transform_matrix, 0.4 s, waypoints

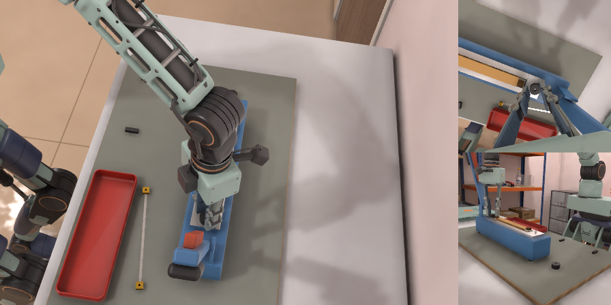R 592 -129 127, 0 1 -100, 59 -81 -1, 27. Base. Camera 635 -595 988, -2 58 -82, 99 14 7
matrix: 0.805 0.593 -0.002 0.592 0.593 -0.805 0.009 -0.129 0.003 -0.008 -1.000 0.127; gripper: 0.027
base: 0.000 0.000 0.000

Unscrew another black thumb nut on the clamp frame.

matrix: 0.804 0.595 -0.003 0.592 0.595 -0.804 0.009 -0.129 0.003 -0.009 -1.000 0.127; gripper: 0.017
base: -0.001 0.000 0.000
